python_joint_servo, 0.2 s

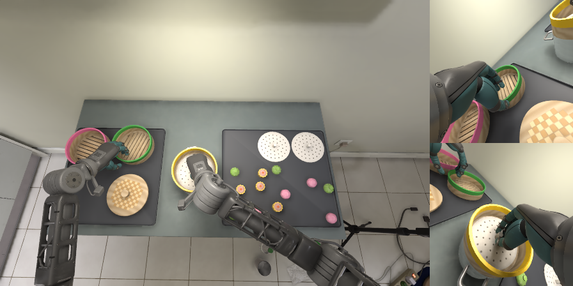R joints 9 12 -58 110 -12 -71 43, 386 68 104, 6 5 -100, 94 33 8, 6, tips 15 36 124, 24 60 126, 6 54 124, -11 44 56. L joints -19 19 14 112 45 -56 -32, 436 346 86, 13 -5 -99, -93 35 -14, 34, tips 15 -22 124, 21 -71 125, 4 -71 125, -12 -72 122. Torso joints 479. Base. Head 0 69. Camera 216 0 817, 36 0 -93, 0 -100 0
right.servo_j([0.154, 0.217, -1.011, 1.917, -0.211, -1.247, 0.754])
right.gripper.move(0.006)
right.move_thumb(0.015, 0.036, 0.124)
right.move_index(0.024, 0.060, 0.126)
right.move_middle(0.006, 0.054, 0.124)
right.move_ring(-0.011, 0.044, 0.056)
left.servo_j([-0.333, 0.335, 0.246, 1.947, 0.780, -0.975, -0.553])
left.gripper.move(0.034)
left.move_thumb(0.015, -0.022, 0.124)
left.move_index(0.021, -0.071, 0.125)
left.move_middle(0.004, -0.071, 0.125)
left.move_ring(-0.012, -0.072, 0.122)
torso.move(0.479)
base.move(0.000, 0.000, 0.000)
head.move(0.000, 1.200)

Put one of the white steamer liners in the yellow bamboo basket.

right.servo_j([0.157, 0.215, -1.008, 1.931, -0.207, -1.263, 0.748])
right.gripper.move(0.029)
right.move_thumb(0.015, 0.018, 0.124)
right.move_index(0.025, 0.075, 0.125)
right.move_middle(0.006, 0.074, 0.124)
right.move_ring(-0.011, 0.042, 0.060)
left.move_middle(0.004, -0.070, 0.125)
